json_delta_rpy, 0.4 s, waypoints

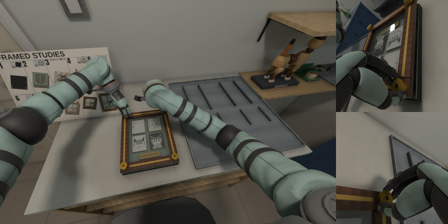R 538 -90 56, 0 2 -100, 82 -58 -2, 16, tips 14 25 104, 20 54 106, 4 53 104. L 541 90 55, 1 -1 -100, 78 63 0, 16, tips 13 -24 104, 20 -54 105, 6 -53 105. Base. Head -12 42. Camera 143 -17 511, 63 -15 -77, -20 -98 3

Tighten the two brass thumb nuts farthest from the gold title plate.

{"right": {"position": {"x": 0.5, "y": 1.0, "z": -0.4}, "rotation": {"roll": -0.5, "pitch": 0.2, "yaw": -8.9}, "grip": 0.02, "thumb": {"thumb_x": -0.1, "thumb_y": 15.9, "thumb_z": -5.0}, "index": {"index_x": -2.1, "index_y": -13.0, "index_z": -4.1}, "middle": {"middle_x": 0.5, "middle_y": -6.7, "middle_z": -2.6}}, "left": {"position": {"x": 0.3, "y": 0.9, "z": 0.3}, "rotation": {"roll": 0.6, "pitch": 0.0, "yaw": -8.9}, "grip": 0.02, "thumb": {"thumb_x": 1.1, "thumb_y": -17.3, "thumb_z": -5.3}, "index": {"index_x": -1.4, "index_y": 9.8, "index_z": -3.0}, "middle": {"middle_x": -0.5, "middle_y": 8.8, "middle_z": -3.8}}, "base": {"forward": 0.1, "left": 0.0, "turn_left": 0.0}}
